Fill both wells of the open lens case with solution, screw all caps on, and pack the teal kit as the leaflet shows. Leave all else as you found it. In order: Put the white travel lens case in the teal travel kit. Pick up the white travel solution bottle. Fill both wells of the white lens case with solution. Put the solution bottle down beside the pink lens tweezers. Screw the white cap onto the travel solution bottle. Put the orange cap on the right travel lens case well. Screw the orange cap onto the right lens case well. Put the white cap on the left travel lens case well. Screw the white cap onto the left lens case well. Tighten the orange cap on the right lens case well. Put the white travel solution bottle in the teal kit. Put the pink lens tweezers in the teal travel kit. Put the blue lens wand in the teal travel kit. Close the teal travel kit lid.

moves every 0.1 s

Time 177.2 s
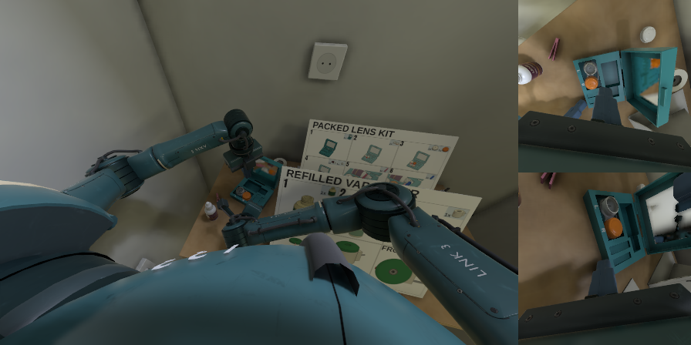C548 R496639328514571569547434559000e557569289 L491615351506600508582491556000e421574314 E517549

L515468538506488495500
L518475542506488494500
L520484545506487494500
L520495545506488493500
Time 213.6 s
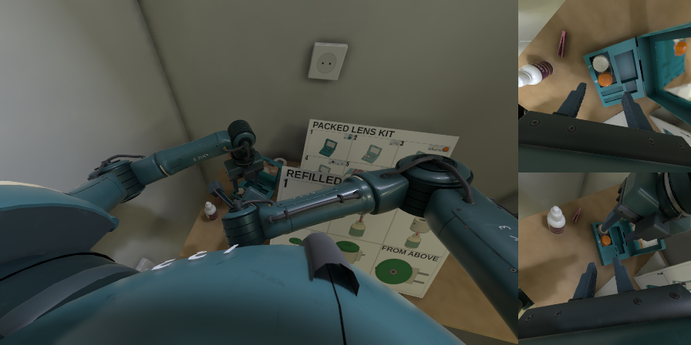C548 R492605315493576565552447567028e569554293 L489622341500600499591501541060e421576313 E517549

R507448498499501507500e519480501 L500482500500519500500
R510448503499502506500e517483499 L500482499500519500500
R515450508500503506500e521480498 L500482500500519500500
R520453513501505505500e523479497 L500483500499519500500e497484508
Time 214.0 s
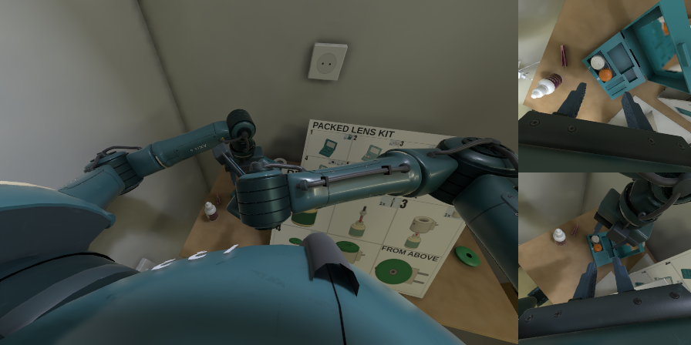C548 R496583316487575564559453566028e577545293 L489614341499600499599501513060e421572315 E517549

R525456516501506505500e525482494 L500486500500516500500e497484507
R530460519502507505500 L500489500500512500500
R536466520503508504500 L500495500
R540470521504509503500
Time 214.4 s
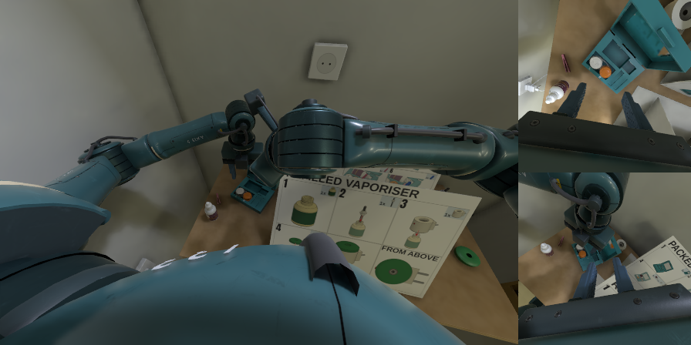C548 R509566324488573568568456559028e589538289 L489609341500600499600500495060e420568317 E517549

R544476521504511503500 L500500500500500500500
R548482520505512503500
R550489518506513502500
R551494516507513502500
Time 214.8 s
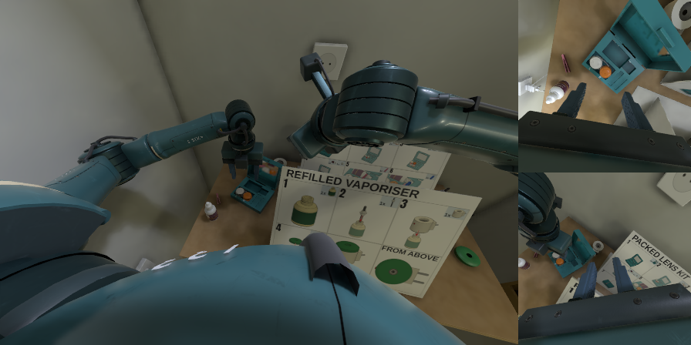C548 R529558332498567574579456543028e603536281 L489609341500600499600500495060e420568317 E517549

R551500514507514501500
R550504510507514501500
R541505506507512500500
R530505503506509500500
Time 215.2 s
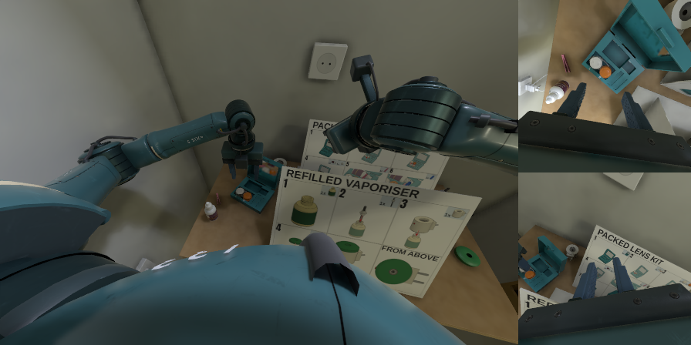C548 R549559336511560580586454523028e614539271 L489609341500600499600500495060e420568317 E517549

R515504502503506500500
R505501501
hold
hold
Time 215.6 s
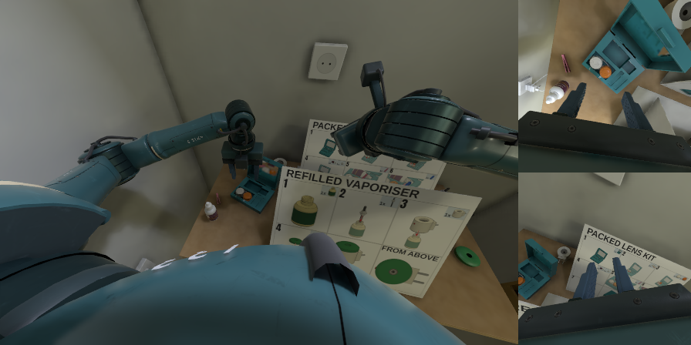C548 R553560337515557580587453517028e615540270 L489609341500600499600500495060e420568317 E517549

B500499501
B499496508
B496490522
B494482538
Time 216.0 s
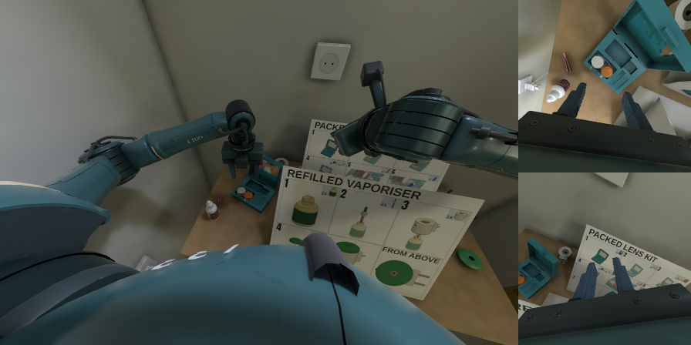C548 R553560337515557580587453517028e615540270 L489609341500600499600500495060e419568316 E517549

B492475552
B491471563
B491468570
B491466572
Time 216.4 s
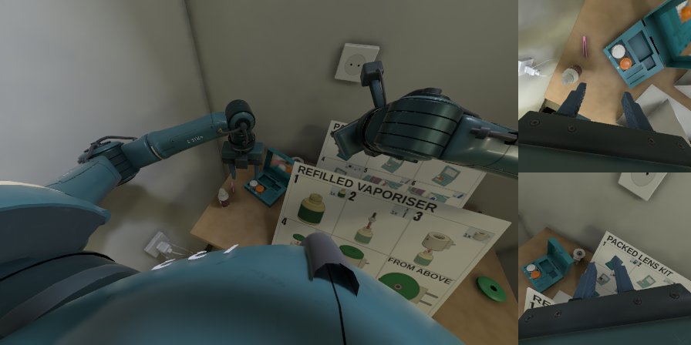C548 R553560337515557580587453517028e615540272 L489609341500600499600500495060e419568314 E517549

B491466571
B491469566
B492473558
B493479546
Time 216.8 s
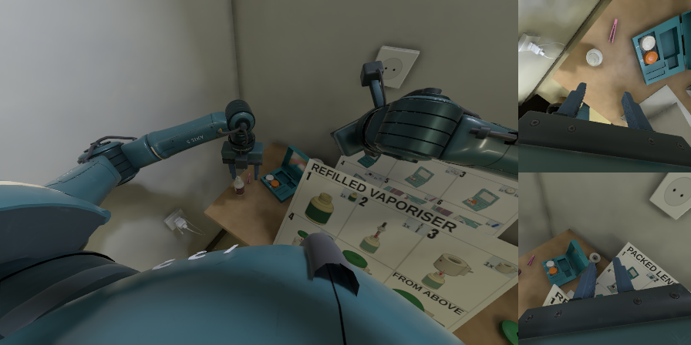C548 R553560337515557580587453517028e615540270 L489609341500600499600500495060e420568317 E517549

B495486532
B498493516
hold
hold
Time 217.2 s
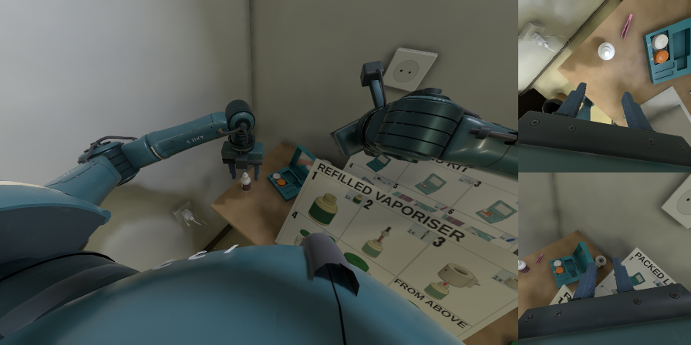C548 R553560337515557580587453517028e615540270 L489609341500600499600500495060e420568318 E517549

hold
hold
hold
hold
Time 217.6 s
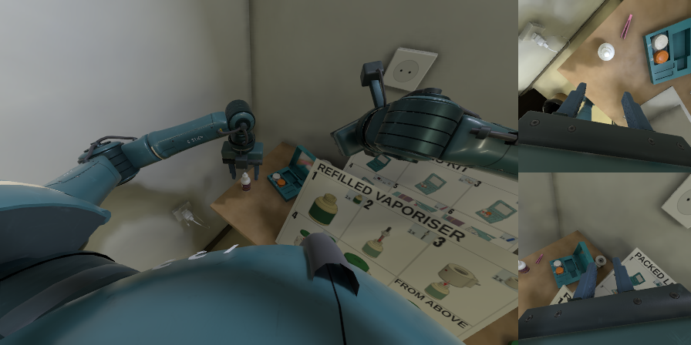C548 R553560337515557580587453517028e615540270 L489609341500600499600500495060e420568317 E517549

R507496492499502502500 L500497501501503497500
R516493483497505505500 L499495501502506494500
R528493474496508508500 L496498502503509491500
R537496470495510510500 L493502503505512489500
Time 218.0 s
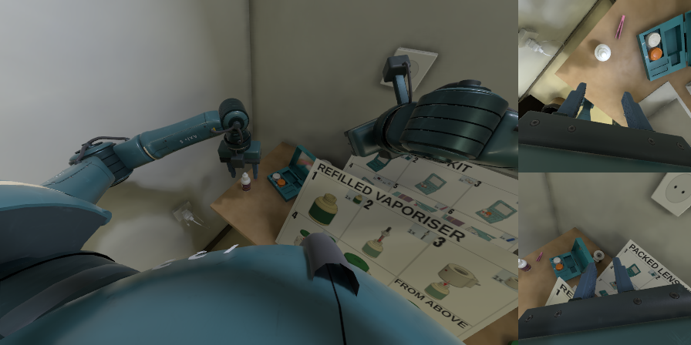C548 R560558330517561577591460513028e620539264 L489608342507600501599493487060e415567315 E517549

R542500467494512510500 L493505504506513487500
R543501467494512510500 L494507504506513487500
R543503467494512509500 L494508504506512488500
R543504468495513509500 L494508504507512488500
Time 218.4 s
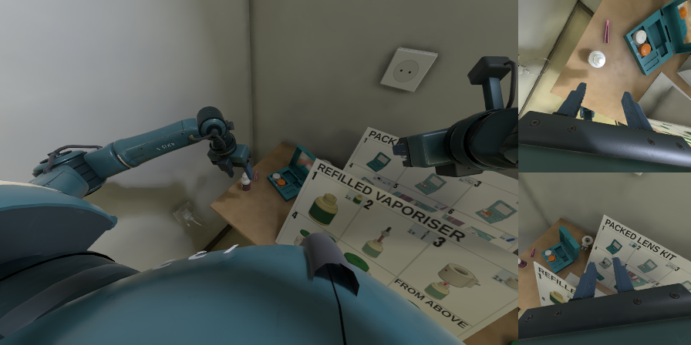C548 R578558316519570569597474499028e630538243 L486611343526596507592477468060e404567308 E517549

R542504468495513509500 L495508504508512488500
R542504468494513509500 L495509504508512488500
R543505468494513508500 L495509503509512488500
R543505468495513508500 L495509503510511489500
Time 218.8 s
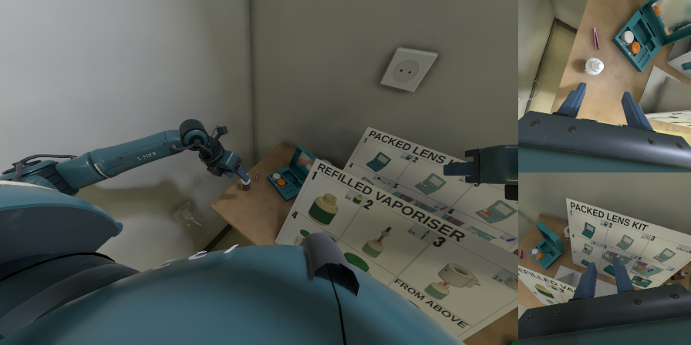C548 R596559303522577559597486482028e635536218 L483615345545589512580467449060e394566300 E517549

R543505468495514507500 L495508503510511489500
R543505468495514507500 L495508503510511489500
R543506469495514507500 L495508504511510489500
R543506468496514507500 L496509504512510489500
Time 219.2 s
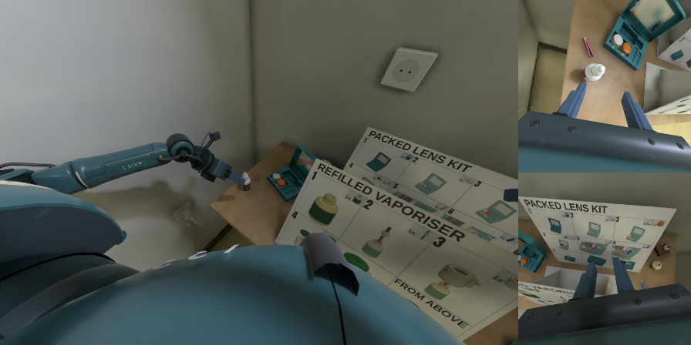C548 R614562289524584549593495463028e631532195 L481618347560578517565464433060e388564293 E517549

R543506468496515506500 L496509503512510489500
R543506469495515505500e487497470 L496509503512509489500
R542507469495515505500 L496508504513508489500
R542508469496515505500 L497508504514508490500
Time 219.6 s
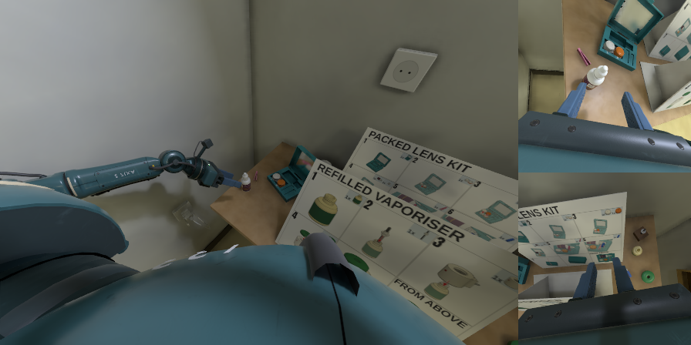C548 R630564277526588540584499446028e625530181 L480622348573565520551468420060e386565288 E517549

R543509468495515505500 L497509503514508490500
R541509470496515504500 L498509504515507490500
R534510476496512503500 L498509504515506490500
R525510482497509502500 L498509504515506490500
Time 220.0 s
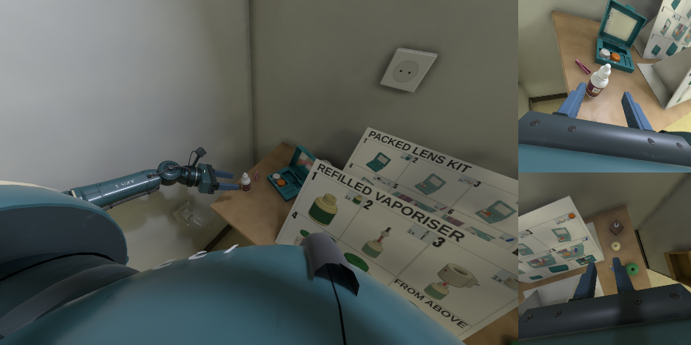C548 R648568264527592528571501429028e620528175 L478625350584549524538479410060e387574282 E517549

R513506490498505501500 L499510504516506491500
R504502497 L501509503516505491500
R500500500500501499500 L502507502513503492500
L503505502510502494500
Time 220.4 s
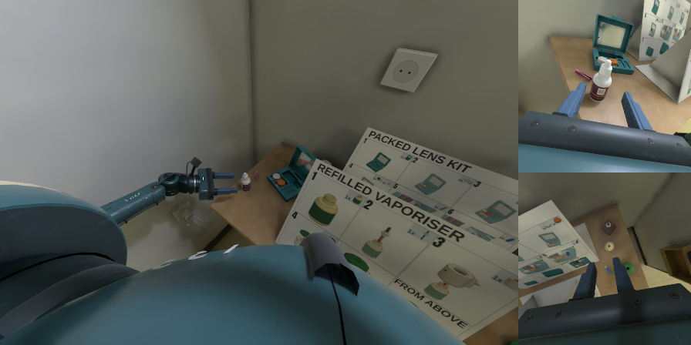C548 R652570260528593525566500425028e620528174 L478630351592530527529496404060e394587274 E517549

hold
L501501500502501499500
hold
hold
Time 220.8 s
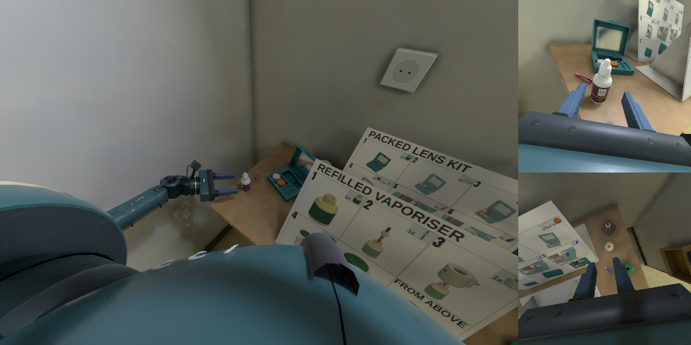C548 R652570260528593524566500425028e620528174 L479630351593526527528500404060e397590273 E517549

L507507505
L514513509
L517512508
L514507506
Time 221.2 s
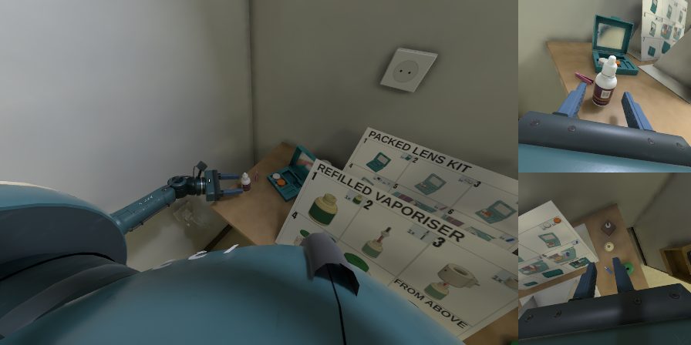C548 R652570260528593524566500425028e620528174 L483634354593525527528500404060e402593276 E517549

L511504504
L509502503
L507502501
L504501501
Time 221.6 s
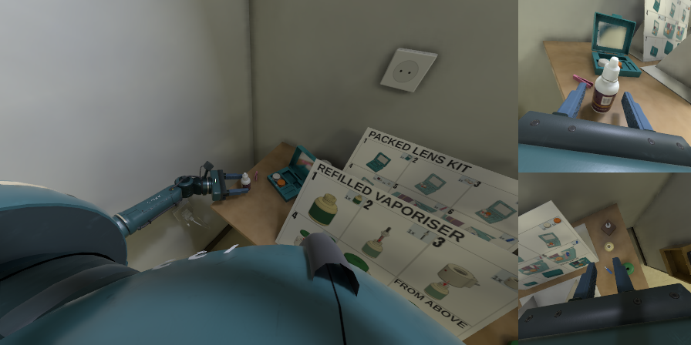C548 R652570260528593524566500425028e620528174 L488635355593526527528500404060e405595278 E517549

L502501501
hold
L500500500
L500500500500500500460
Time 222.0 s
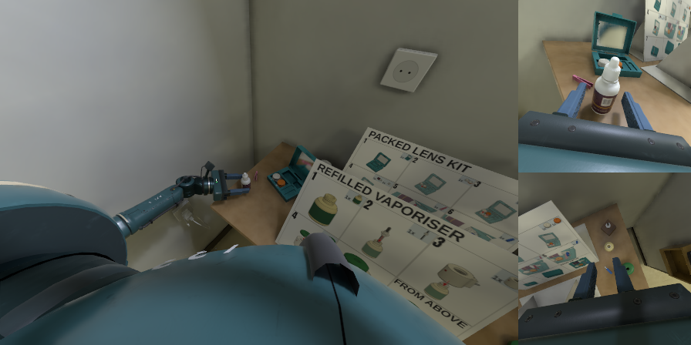C548 R652570260528593525566500425028e620528174 L488636355593526527528500404060e405595278 E517549

L500500500500500500460
L500500500500500500460
L500499500500500500460
L500500500500500500460
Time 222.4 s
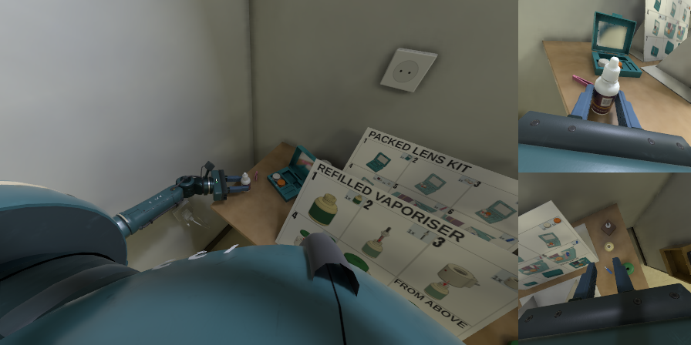C548 R652570260528593525566500425028e620528174 L488635355593526527528500404036e405595278 E517549

hold
L500500500
hold
hold
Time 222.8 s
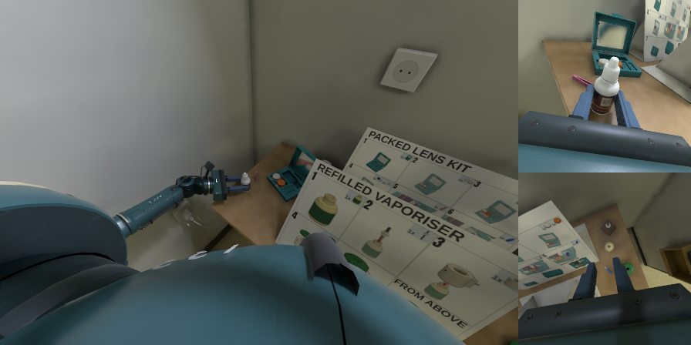C548 R652570260528593525566500425028e620528174 L488636355593526527528500404035e405595278 E517549

R498510499501497500500 L500493500
R495523499502493500500e493501490 L500487500500500501500
R491535497503490499500e490501487 L500486499501501504500
R489542496504489498500e489501487 L502488499502503507500
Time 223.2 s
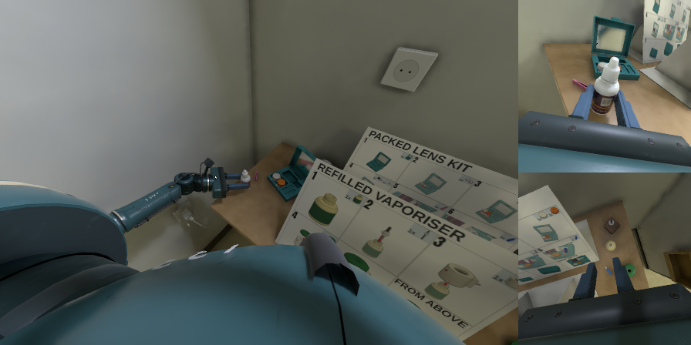C548 R650579260526592529572501431028e617527171 L488631355592528527527501404035e402592279 E517549

R487546496504488498500 L506488501503505512500
R487547496504487498500 L510488502505506515500
R488547496505487498500 L513489503506507516500
R488547496505487498500e498501497 L515492503506507516500
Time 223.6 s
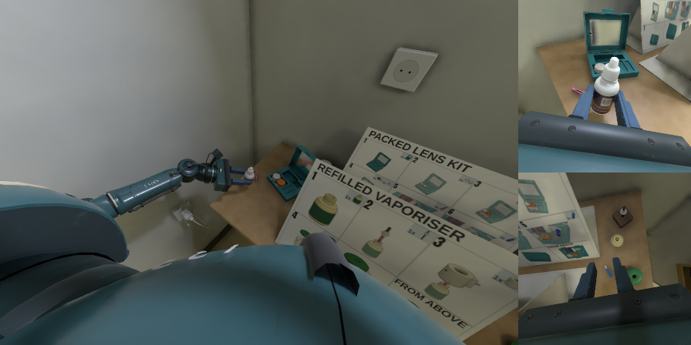C548 R645599258523589539584503445028e614526167 L492627356587544521517512402035e398583288 E517549

R488547496505488497500e502504502 L516494504506508515500
R489547497505488497500e505506504 L516495504506508515500
R490547497505488497500e510505511 L516496504507508515500
R492545498505489496500e514505517 L516497504507509515500
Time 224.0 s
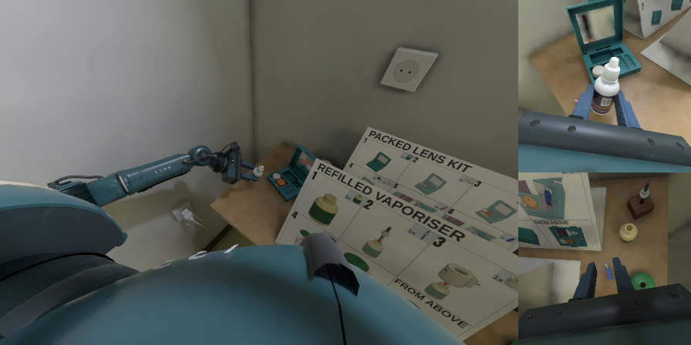C548 R640619256519585549592502462028e617529170 L499624358577561516502524403035e402578299 E517549

R494538499504490497500 L516498504507509514500
R496528500503492498500 L515498505507509514500
R498515500 L515497505508509514500
L516497505508510514500
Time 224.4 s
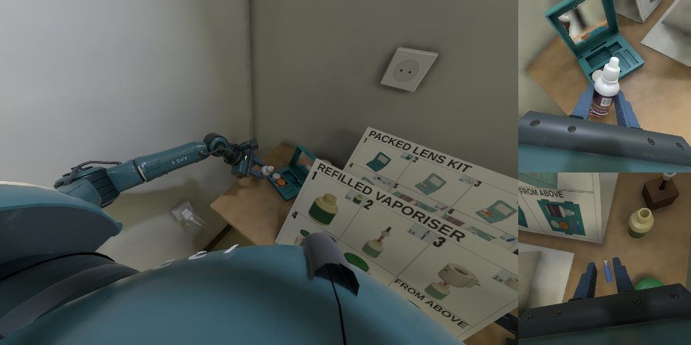C548 R638631256516582555596500472028e620533174 L505624359567573514485531406035e410576307 E517549

R500500500500500500500 L516498505507510514500
L515499505507509514500
L515499504507509514500
L515498503507510514500
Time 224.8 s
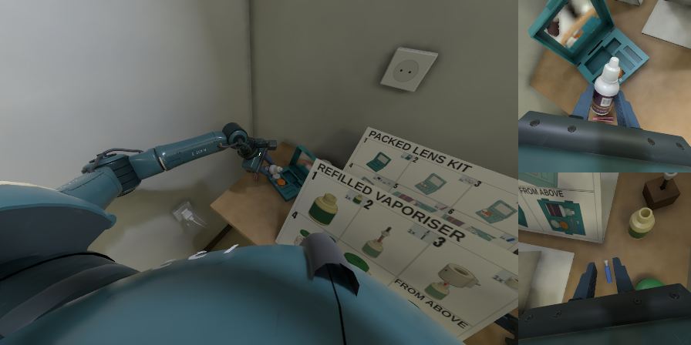C548 R638631256516582555596500472028e620533174 L511623361552584514465536413035e421573315 E517549

L515498504507510514500
L516499504506510515500
L516499504506510515500
L516499503506510514500
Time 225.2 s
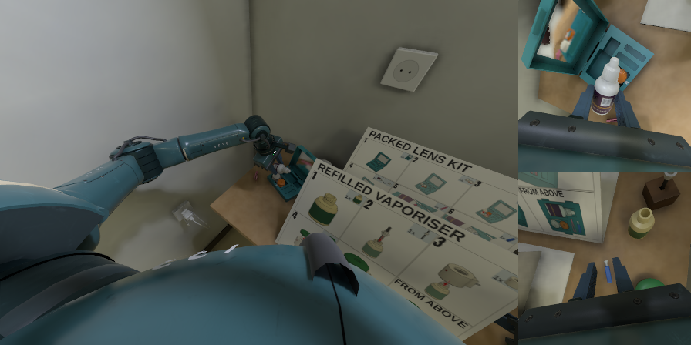C548 R638631256516582555596500472028e620533174 L519623363533593516443533425035e434569321 E517549

L515500503506509514500
L515501503506509515500
L515502503505509516500
L515504502505509516500
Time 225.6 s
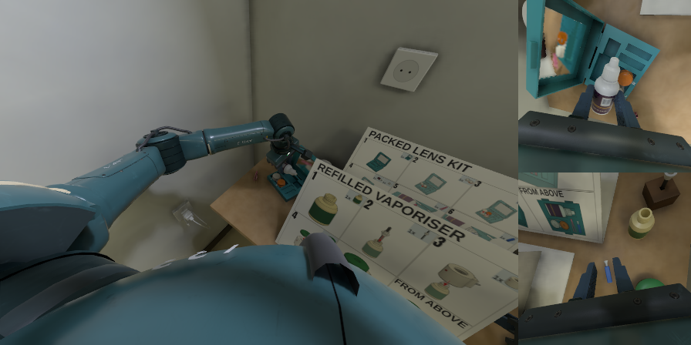C548 R638631256516582555596500472028e620533174 L525623364515597520426524437035e449565324 E517549

L514507502504508515500
L512510501504508515500
L508510501503506513500
L503509501502505510500
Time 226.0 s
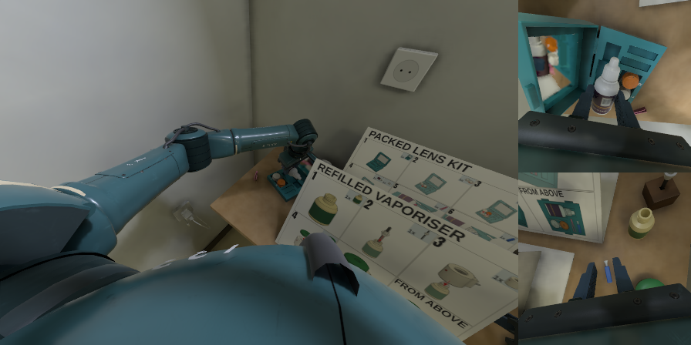C548 R638631256516582555596500472028e620533174 L531627365496597524416510447035e464563323 E517549

L500506500
L500502500500501502500
hold
hold
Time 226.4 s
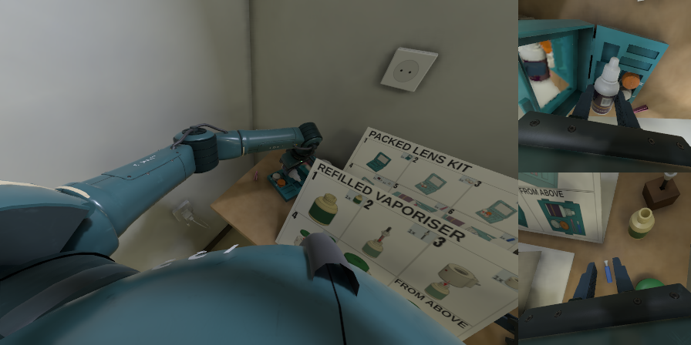C548 R638631256516582555596500472028e620533174 L531628365492596525414506449035e467562322 E517549

L503506501501500500500
L506513502
L505515501
L503513500
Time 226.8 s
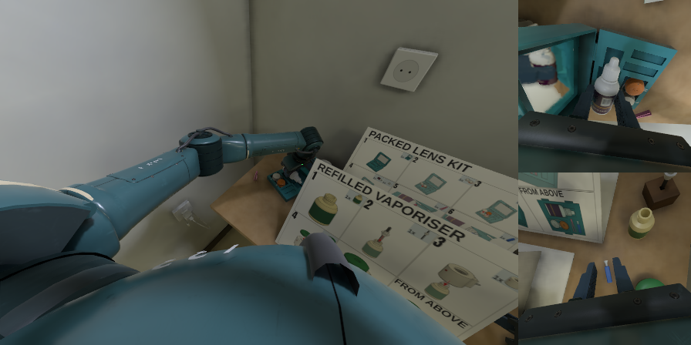C548 R638631256516582555596500472028e620533174 L532633365491596526414506449035e470564321 E517549

L500510500
L500508500
L501505500
L500504500
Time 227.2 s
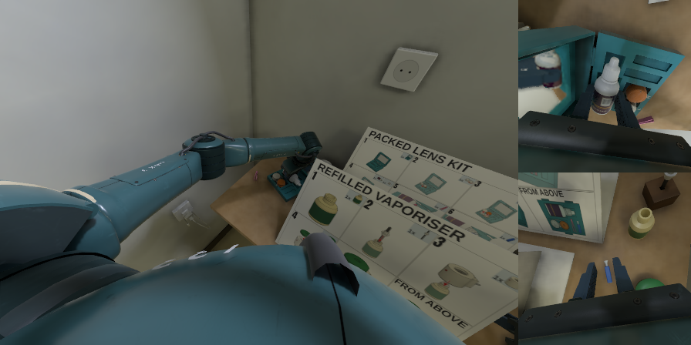C548 R638631256516582555596500472028e620533174 L532636365492596526414506449035e471565320 E517549

hold
hold
hold
hold
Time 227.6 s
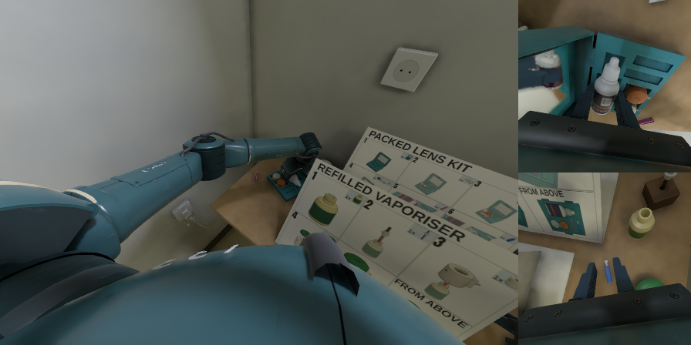C548 R638631256516582555596500472028e620533174 L532637366492596526414506449035e471566320 E517549

L500500500500500500510
L500500500500500500508
hold
hold
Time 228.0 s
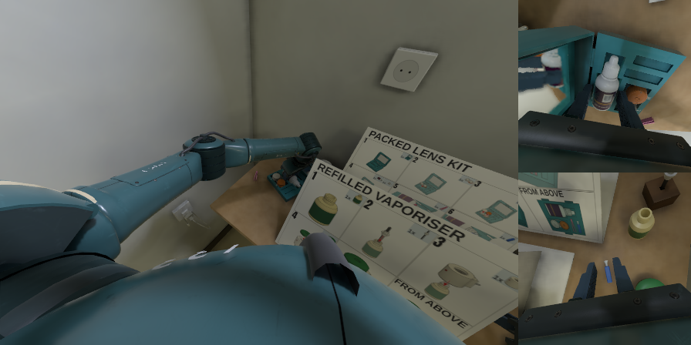C548 R638631256516582555596500472028e620533174 L532637366492596526414506449043e471566320 E517549

hold
hold
hold
L500488500
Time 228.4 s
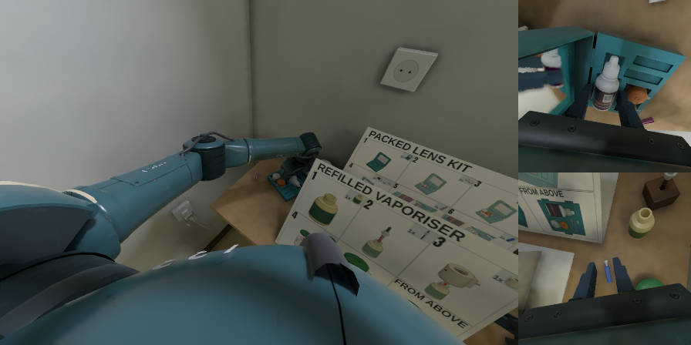C548 R638631256516582555596500472028e620533174 L532637366492596526414506449043e471566320 E517549

L499476500500500499485
L493471502502497497500
L485474503504493496500
L471476505506490493500
